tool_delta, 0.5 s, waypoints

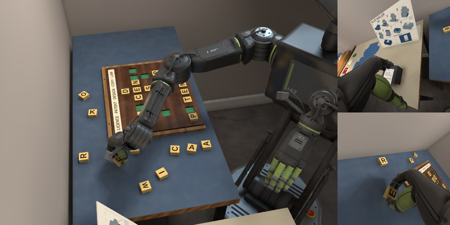R -165 958 727, 0 100 0, -68 0 73, 29, tips 15 25 124, 23 70 125, 6 69 125, -10 40 60, -21 40 54. L 314 794 565, -1 100 0, 67 1 75, 96, tips 15 12 123, 21 -106 124, 4 -106 125, -13 -107 122, -28 -104 102. Base. Camera 1016, 0 71 70, 100 0 0

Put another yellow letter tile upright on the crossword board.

R435588478500499512485t501515497i499493498m500493497r500501497l500501497 L500500500
